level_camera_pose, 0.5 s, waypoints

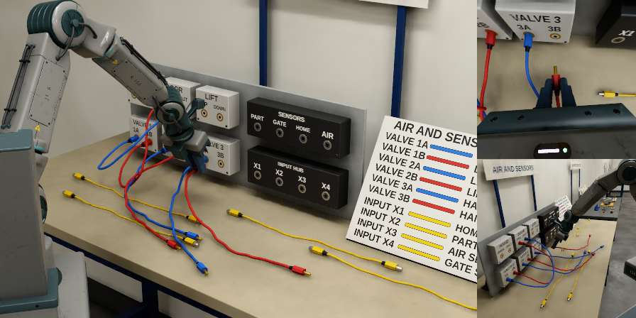R -111 749 1875, 27 86 43, 86 -1 -52, 14. Base. Camera 847, 0 36 93, 100 1 0
R472687719527586543586499448014 B500500500

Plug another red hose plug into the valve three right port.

R476692728533586539577500436000 B500500501
